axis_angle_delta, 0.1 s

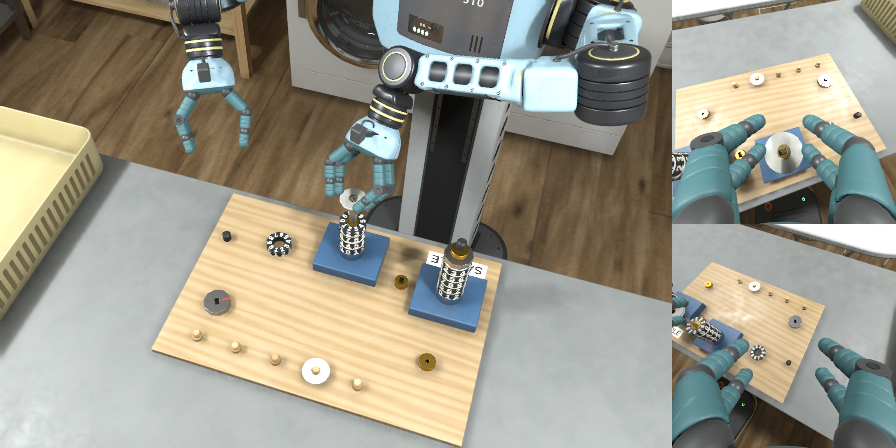R 483 -263 249, 54 38 -76, 57 -82 0, 71, tips 19 -44 131, 19 44 131, -19 44 131, -19 -44 131. L 459 -31 205, 65 -11 -75, -17 -99 0, 38, tips 19 27 131, 19 -27 131, -19 -28 131, -19 28 131. Camera 1116 266 1111, -53 -26 -81, -44 90 0

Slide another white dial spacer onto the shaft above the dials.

right position: 0.0 0.0 0.0; gripper: 7.2; thumb: 0.0 0.0 0.0; index: 0.0 0.0 0.0; middle: 0.0 0.0 0.0; ring: 0.0 0.0 0.0
left position: -0.1 0.0 -1.2; rotation: -0.28 0.89 -0.36 0.1; gripper: 3.8; thumb: 0.0 0.1 0.0; index: 0.0 0.0 0.0; middle: 0.0 0.6 -0.1; ring: 0.0 -0.6 -0.2
